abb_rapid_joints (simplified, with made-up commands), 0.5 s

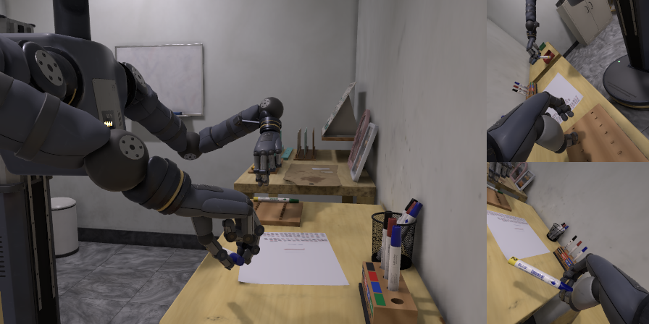R joints 24 102 -52 131 43 -9 41, 423 -313 126, 27 16 -95, 83 47 31, 9, tips 15 34 124, 24 57 126, 6 57 125, -10 43 56, -22 42 51. L joints 30 47 -16 103 92 -99 -68, 452 263 117, 9 -3 -100, 18 98 -1, 28, tips 14 -25 125, 24 -68 126, 7 -69 125, -10 -40 66, -21 -39 60. Torso joints 626. Base. Camera 473 -867 354, -7 98 -16, 100 7 0
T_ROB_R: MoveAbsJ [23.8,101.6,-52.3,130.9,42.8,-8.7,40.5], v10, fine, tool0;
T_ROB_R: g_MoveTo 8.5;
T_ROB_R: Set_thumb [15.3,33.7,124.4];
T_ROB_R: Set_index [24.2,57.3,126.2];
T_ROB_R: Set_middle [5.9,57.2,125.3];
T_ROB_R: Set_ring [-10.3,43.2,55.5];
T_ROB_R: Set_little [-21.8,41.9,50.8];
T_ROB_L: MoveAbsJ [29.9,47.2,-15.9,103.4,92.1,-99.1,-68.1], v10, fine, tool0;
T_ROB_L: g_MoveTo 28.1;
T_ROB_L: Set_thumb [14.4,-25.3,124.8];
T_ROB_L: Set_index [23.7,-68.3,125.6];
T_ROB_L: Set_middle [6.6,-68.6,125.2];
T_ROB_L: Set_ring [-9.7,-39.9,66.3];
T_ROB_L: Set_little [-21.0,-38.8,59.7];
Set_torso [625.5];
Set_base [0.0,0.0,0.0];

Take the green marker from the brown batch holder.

T_ROB_R: MoveAbsJ [63.6,113.3,-98.2,127.4,25.1,-2.0,58.9], v400, fine, tool0;
T_ROB_R: g_MoveTo 0.0;
T_ROB_R: Set_thumb [17.3,50.6,118.6];
T_ROB_R: Set_index [21.9,47.2,122.6];
T_ROB_R: Set_middle [5.9,50.8,122.4];
T_ROB_R: Set_ring [-10.1,42.7,55.6];
T_ROB_R: Set_little [-21.4,41.8,50.8];
T_ROB_L: MoveAbsJ [27.6,54.7,-15.2,89.4,95.6,-99.6,-81.3], v300, fine, tool0;
T_ROB_L: g_MoveTo 28.0;
T_ROB_L: Set_thumb [14.5,-25.2,124.8];
T_ROB_L: Set_index [23.7,-68.6,125.6];
T_ROB_L: Set_ring [-9.7,-39.9,66.0];
T_ROB_L: Set_little [-21.6,-38.7,59.8];
Set_torso [626.6];
